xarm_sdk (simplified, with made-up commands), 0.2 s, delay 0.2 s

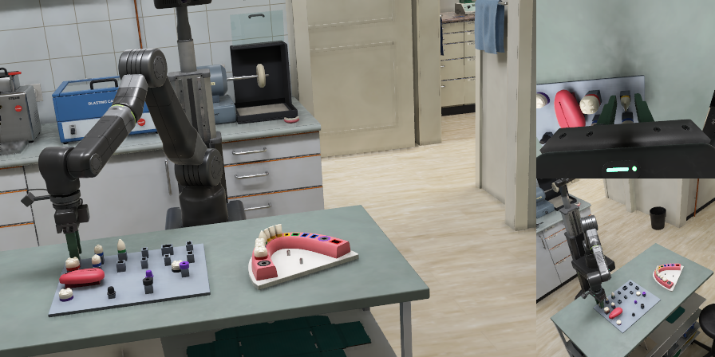R 561 -305 923, 0 0 -100, -100 -3 0, 32. Base. Camera 2191 44 1567, -95 7 -30, 10 99 -8
arm.set_servo_cartesian([561.2, -305.5, 922.9, -180.0, 0.1, -88.1])
arm.set_gripper_position(245)
base.move(0.0, 0.0, 0.0)

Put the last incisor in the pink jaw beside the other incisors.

arm.set_servo_cartesian([561.3, -305.5, 923.2, -179.9, 0.1, -88.1])
arm.set_gripper_position(0)
base.move(0.1, 0.0, 0.0)
